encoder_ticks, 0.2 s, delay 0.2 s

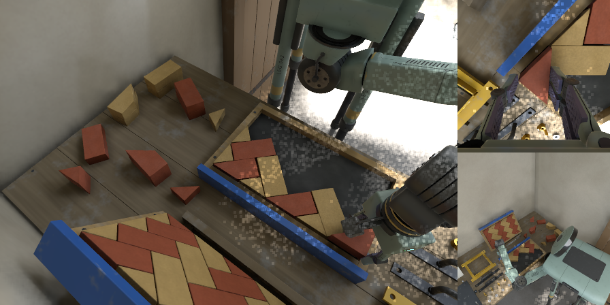R joints -81 107 72 105 68 102 27, 632 188 925, 0 -1 -100, -83 -55 0, 50. Torso joints 547. Base. Camera 860 20 1454, -48 -23 -84, -42 91 -1
1123,3267,2863,3247,2820,3210,2357,50,547,0,0,2048

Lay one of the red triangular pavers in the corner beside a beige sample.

1120,3260,2868,3258,2826,3203,2353,41,547,0,0,2048
